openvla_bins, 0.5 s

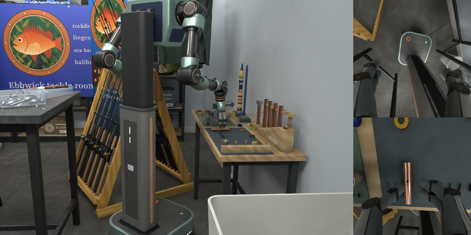R 270 39 1849, 7 95 31, 11 30 -95, 30, tips 0 -24 145, 12 23 146, -12 23 146. L -197 -65 1985, 8 100 2, 85 -6 -53, 126, tips 0 75 145, 12 -74 147, -12 -74 147. Base. Camera 496, 1 -97 -22

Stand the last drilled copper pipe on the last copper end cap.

110 123 137 113 131 143 61 128 128 128 128 128 128 128 128 128 128 128 128 128 128 128 255 128 128 128 128 128 128 128 128 128 128 128 128
